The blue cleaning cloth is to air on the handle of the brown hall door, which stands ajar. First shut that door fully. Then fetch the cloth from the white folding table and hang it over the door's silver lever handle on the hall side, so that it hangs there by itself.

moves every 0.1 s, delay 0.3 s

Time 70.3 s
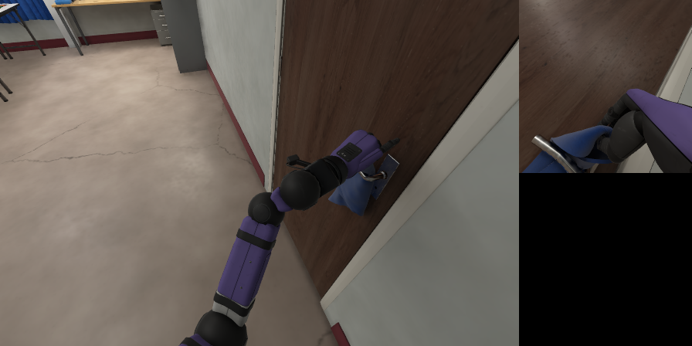C547 R565589348568557546547418532001t512531620i522546618m503548623r487547620l472600599e481631260 E564547

hold
hold
hold
hold
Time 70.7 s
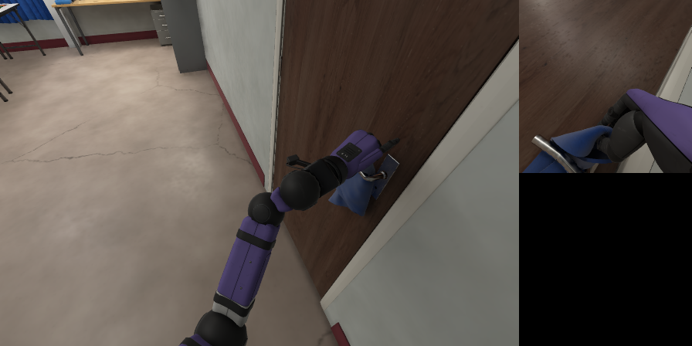C547 R564589348568557546547418532001t512531620i522546618m503548623r487547620l472600599e481631260 E564547

R492501496500499500500
R483504492
R475510489
R473515488
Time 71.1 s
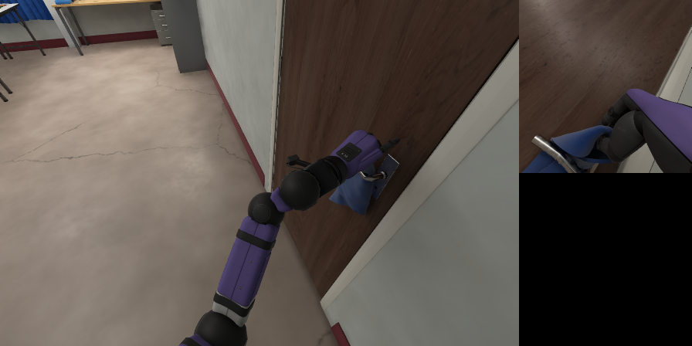C547 R564589348568557546547418532001t512531620i522546618m503548623r487547620l472600599e481631260 E564547

R474520488t504514495
R476524489
R480529493
R485532495
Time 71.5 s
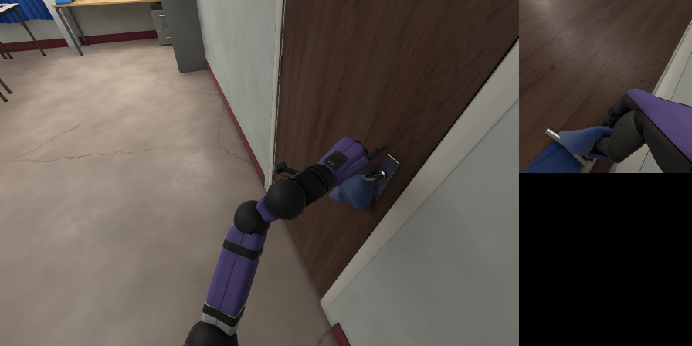C547 R556593344567557547547418533001t512531620i522546618m503548623r487547620l472600599e476636256 E564547

R490535498
R495535499
R500535503
R505535505
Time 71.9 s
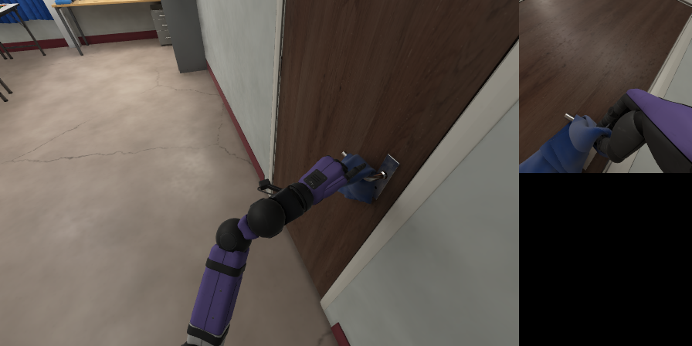C547 R548604341567557547547418533001t512531620i522546618m503548623r487547620l472600599e469642249 E564547

R511533507
R516530509
R519526510
R519521510
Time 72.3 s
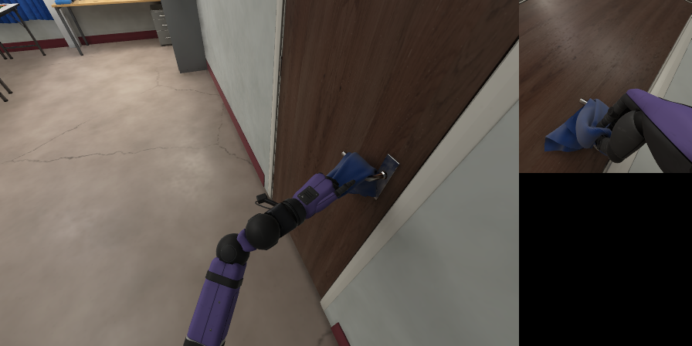C547 R547618342567557547547418533001t512531620i522546618m503548623r487547620l472600599e467646242 E564547

R515515507
R511510505
R506506502
hold
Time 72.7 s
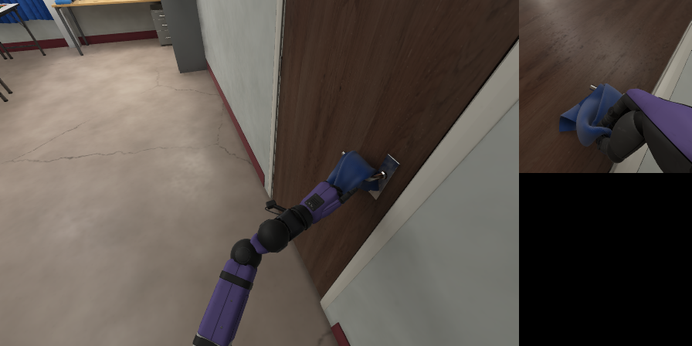C547 R554629345567557547547418533001t512531620i522546618m503548623r487547620l472600599e470645242 E564547

hold
hold
hold
hold
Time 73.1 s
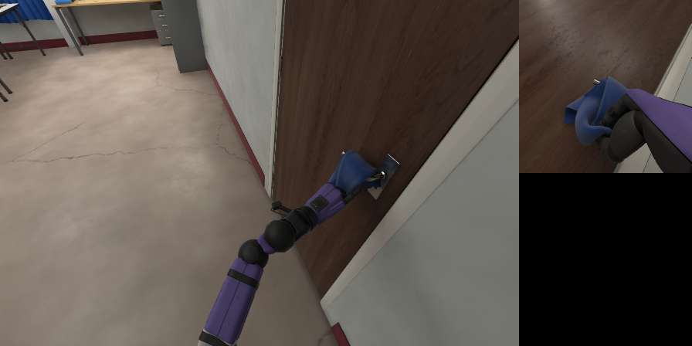C547 R557632347567557547547418533001t512531620i522546618m503548623r487547620l472600599e471645243 E564547

hold
Rt500486502
Rt498479502
Rt498480502i498494497
Rt498484500
Rt498485500
Rt498484499
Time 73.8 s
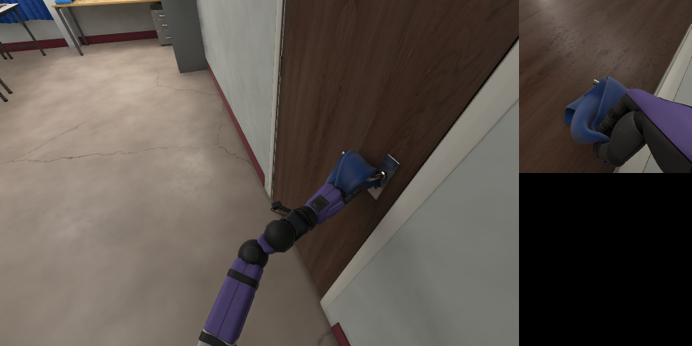C547 R557632347567557547547418533010t511516622i520539615m504543620r487547620l472600599e471645243 E564547

Rt498484498
hold
hold
R486505498t500503500i500505502m500505501r500505501l500494503
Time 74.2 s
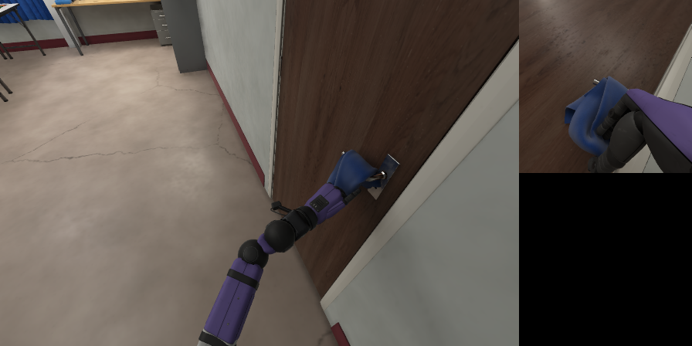C547 R557632347567557547547418533029t509496622i520539615m504542620r487547620l472600599e471645243 E564547

R472510496t507520501i501535508m499530504r499529501l500487506
R460513494t507512501i502552507m499547504r499544500l501493504
R458510494t505497500i500546501m500546501r499541499l501503499
R459505497t502487500i500531496m501531499r501525499
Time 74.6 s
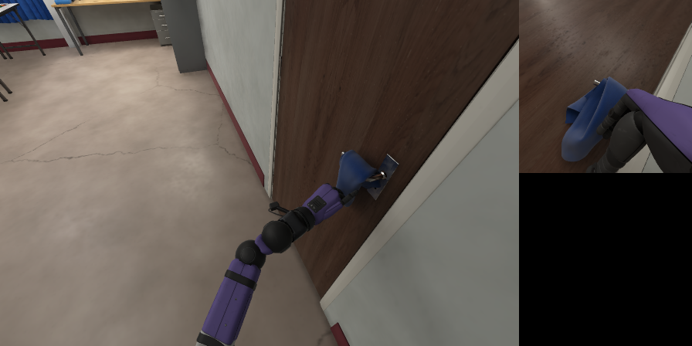C547 R554633346567557547547418533038t508492621i521543617m504546621r487551621l472597600e470645243 E564547

R460501498i500516496m501519498r501516498l499509496
R466498500l499506497
R473499500i500503499r501505499
R485499500
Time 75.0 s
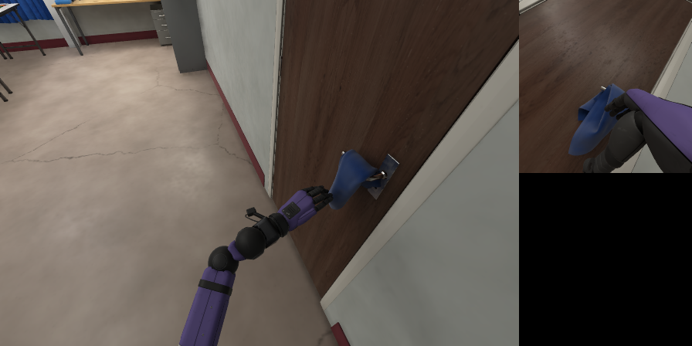C547 R539636344567557547547418533086t515494622i521595621m504596624r486596621l472596601e463649238 E564547

R494499500r500501500
hold
hold
hold
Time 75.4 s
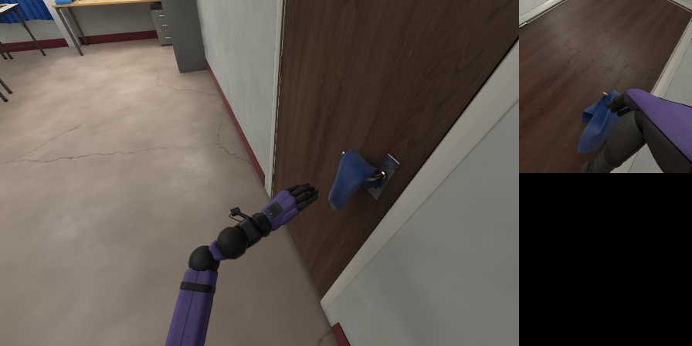C547 R528636344567557547547418533093t515490622i522603619m504605623r488605620l471602598e459649237 E564547

hold
hold
hold
hold
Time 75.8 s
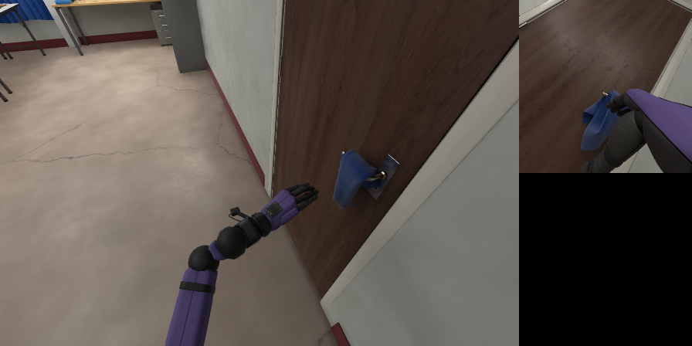C547 R528635344567557547547418533093t515490622i522603619m504605623r487606619l471602598e458649237 E564547

hold
hold
hold
hold
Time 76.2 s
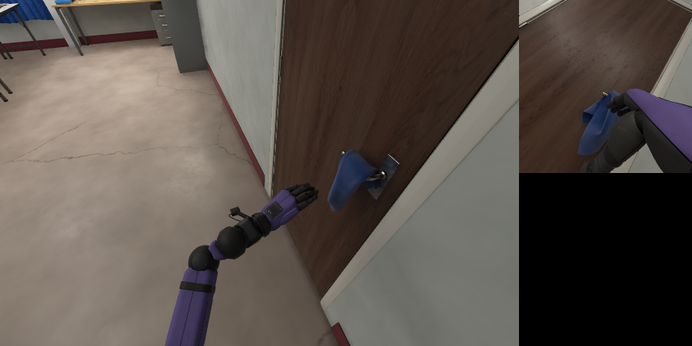C547 R528635344567557547547418533093t515490622i522603619m504605623r487606619l471602598e458649237 E564547

hold
hold
hold
hold
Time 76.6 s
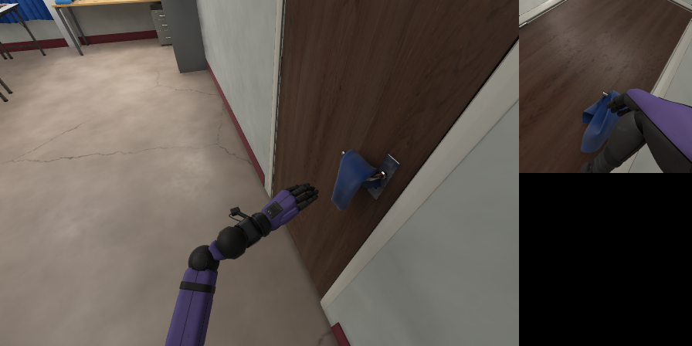C547 R528635344567557547547418533093t515490622i522603619m504605623r487606619l471602598e458649237 E564547

hold
hold
hold
hold
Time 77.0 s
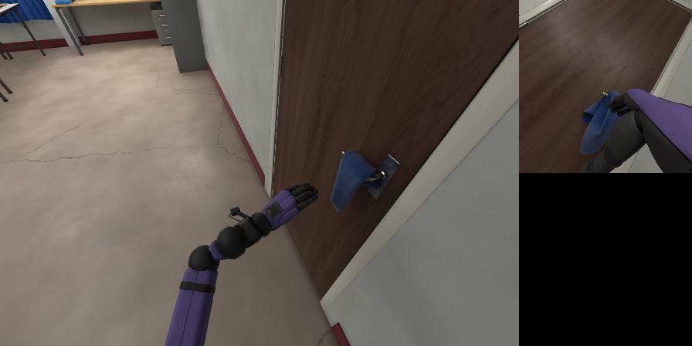C547 R528635344567557547547418533093t515490622i522603619m504605623r487606619l471602598e458649237 E564547

hold
hold
hold
hold
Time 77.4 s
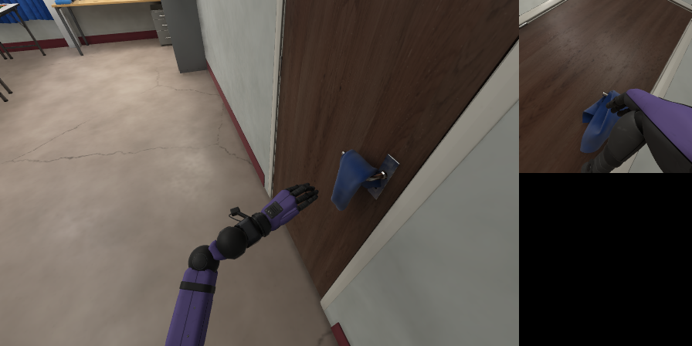C547 R528635344567557547547418533093t515490622i522603619m504605623r487606619l471602598e458649237 E564547

done
